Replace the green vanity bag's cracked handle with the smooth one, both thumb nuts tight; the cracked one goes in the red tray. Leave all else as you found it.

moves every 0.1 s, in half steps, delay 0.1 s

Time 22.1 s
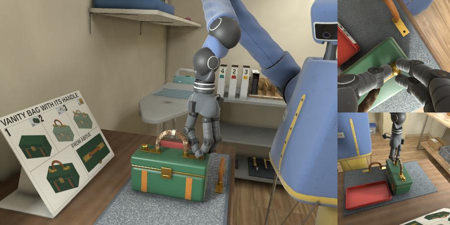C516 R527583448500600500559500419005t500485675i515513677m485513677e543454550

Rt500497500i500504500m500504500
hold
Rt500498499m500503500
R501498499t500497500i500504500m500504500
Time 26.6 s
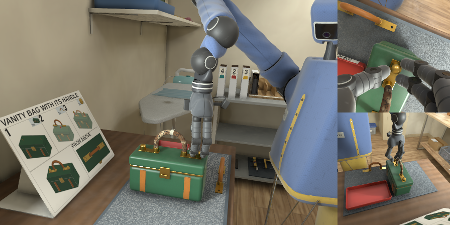C516 R525583449500600500496500400013t500482674i515521678m485514677e537460553

R506498497500586500500i500495500m500498501
R504498499500570500500t500502501
R501500499500540500500t500504500i500495500e490512501
Rt500502499i500498499m500499499
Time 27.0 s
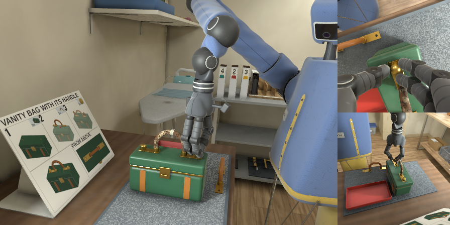C516 R526583448500600500437500423011t500482676i515517678m485514678e533466554

R503500497500502500500t500506497i500496498m500496498
R501500499500494500500t500510495i500493497m500493497
R500498500500464500500t500506498i500496499m500497499
R500498500501436501500t500504499m500500501
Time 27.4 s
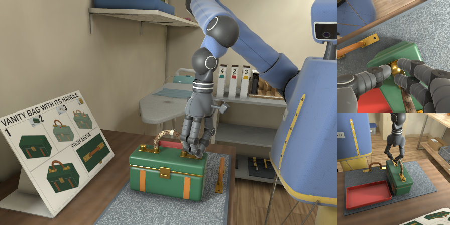C516 R526583448500600500434500425006t500484675i515515677m485511676e532466554

R499500499501418501500t500501500i500497499m500504502e520476492
R499500499500408500500m500503501
R499500499500406500500e523474494
R497500500499406501500t500502500i500495499m500498500
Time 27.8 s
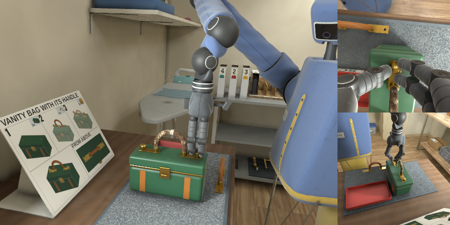C516 R526583448500600500487500401006t500485675i515516678m485512677e536461553

R499500499499412501500e521474490
R499500499501420501500i500495499
R500500497501448501500t500500499i500498499m500500499
R500500497500480500500t500499500i500500499m500501500
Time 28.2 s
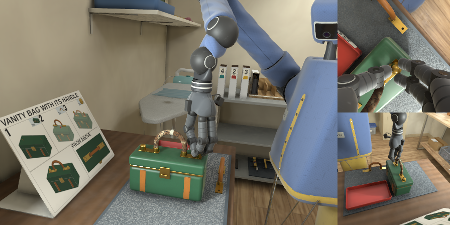C516 R525583448500600500552500414006t500486676i515516678m485511678e542455550

R500500500500498500500t500498500i500502500m500503500
Rt500497500i500503500m500505500
R503500500500524500500t500496500i500503500m500505500
R504500499500556500500e484518507
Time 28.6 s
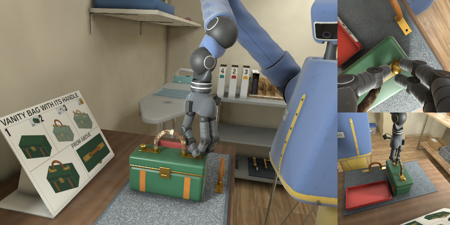C516 R525583448500600500559500419010t500484676i515519678m485513677e542455550

R504498499500578500500i500502500
R504498499500590500500i500501500
R504498499500596500500t500499501i500499500m500503501e475530508
R504500499501596499500t500498501i500499500
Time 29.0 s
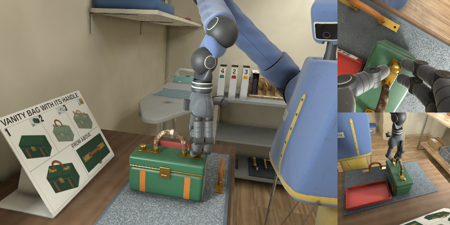C516 R525583448500600500507500400016t500481676i515521678m485517677e538460553

R506498497501592499500t500503501i500495500m500497501e479526504
R506498497500582500500i500495500
R504498496500558500500t500505500i500495500m500495500
R501500499500526500500t500501500i500499500m500499500
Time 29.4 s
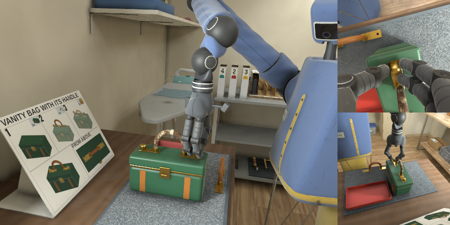C516 R526583448500600500442500419013t500482677i515518678m485516678e533465554

R501500499500506500500t500504498i500497499m500497499
R503500497501502501500t500509496i500495497m500494497
R501500499501484501500t500511495i500492496m500493496
R499498499500452500500t500508497i500494498m500496498e511486497
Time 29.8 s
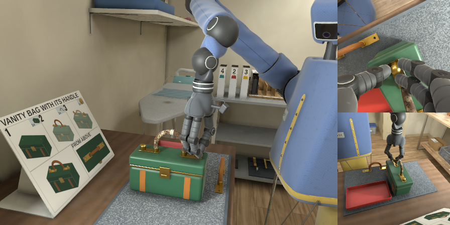C516 R526583448500600500432500427008t500484676i515516678m485512677e532467554

R499498499500426500500t500509497i500492498
R499498499500412500500t500510496i500491497m500498500e520476494
R499500499500408500500t500509497
R499500499500406503500i500490497e521474493
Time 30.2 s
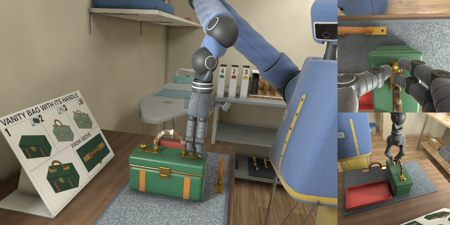C516 R525583449500600500476500403004t500486675i515516678m485509676e536462553

R499500499500408503500t500504499i500492498m500500501
R500502497500416500500t500501499i500494498m500502501e520478489
R500502497500430500500t500501499i500497499
R500502497500460500500t500499500i500499499m500504501
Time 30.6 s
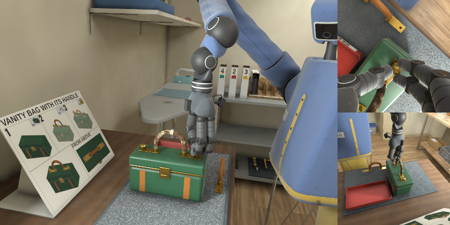C516 R525583448500600500544500410004t500487676i515515678m485510676e541456551

R501500499t500495501i500503500m500508501
Rt500492501i500504500m500510502
Ri500504500m500509501
Ri500504501m500506501
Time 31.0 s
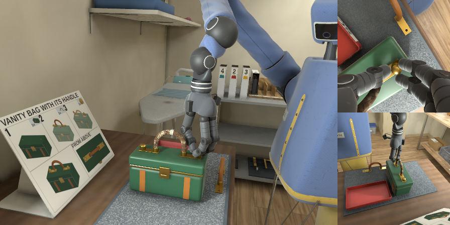C516 R525583448500600500559500419012t500482676i515518678m485516677e542455551

Rm500502500
R501498499501508501500i500501500
R503498500500536500500i500499500
R504498499500564500500e482520510
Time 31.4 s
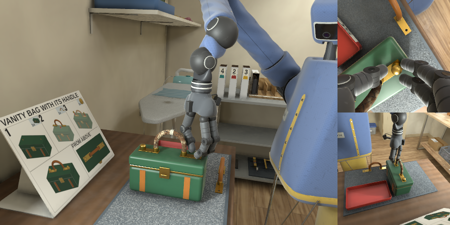C516 R525583448500600500557500418021t500478676i515521678m485521678e542455550

R503500500500582500500
R504498499501594499500e475528508
R504498499501596499500
R506498497500592500500t500502500i500497500m500498500e476528507
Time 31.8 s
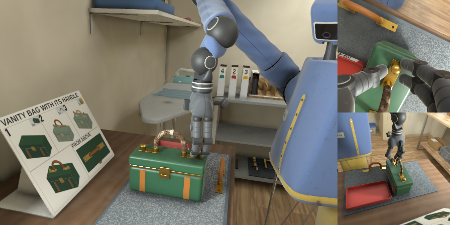C516 R525583449500600500500500400020t500478676i515520678m485521678e537460552

R506500497500586500500t500504500i500495500m500495500
R504498499500576500500t500504500i500494500
R503498497500550500500t500504500i500495500m500495500e490516501
Rt500499500i500499499m500501500
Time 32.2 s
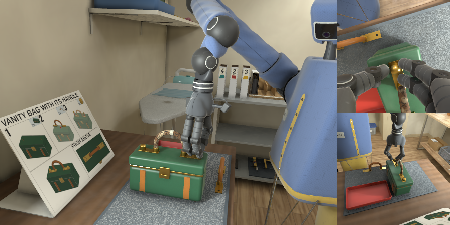C516 R526583448500600500439500421013t500481676i515517679m485517678e532466554

Rt500503499i500497498m500498499
Rt500506497i500494497m500496498
R500500500500476500500t500507497m500495498
R500500500500444500500t500503499i500496499m500498500
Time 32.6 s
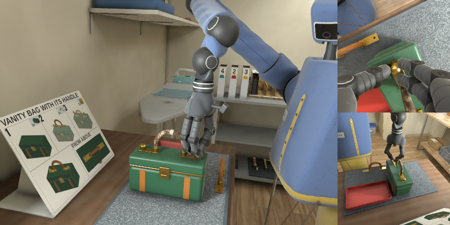C516 R526583448500600500433500426009t500483676i515515678m485515677e532466554

R500498500501420501500i500496499e517476494
R499500501501410501500t500504499i500495498m500499500
R499500499500408500500t500505498i500493498m500498499e521474493
R499500499500406500500t500506498i500492498m500497499
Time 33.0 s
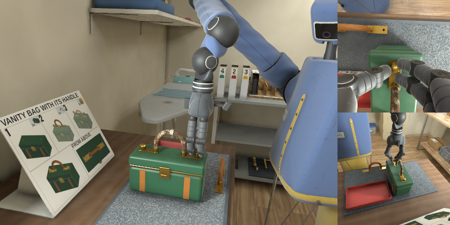C516 R525583448500600500481500402007t500485675i515515678m485513677e536462553

R499500499500410500500t500507497i500491497m500496498e523474492
R499500499500418500500
R499500499500438503500t500503499i500495498m500498499
R499500499500470503500t500499500i500499500m500501501
